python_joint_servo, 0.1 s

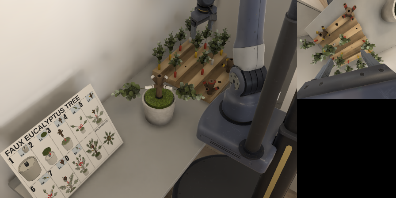R joints 34 20 98 -4 56 -15, 387 -231 287, 5 -10 -99, 29 95 -8, 89. Torso joints 508. Base. Camera -218 965 1173, 43 -56 -71, -80 -60 -1
arm.servo_j([0.587, 0.353, 1.715, -0.063, 0.978, -0.257])
arm.gripper.move(0.089)
torso.move(0.508)
base.move(0.000, 0.000, 0.000)

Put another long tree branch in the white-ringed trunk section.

arm.servo_j([0.747, 0.371, 1.684, -0.017, 0.930, -0.123])
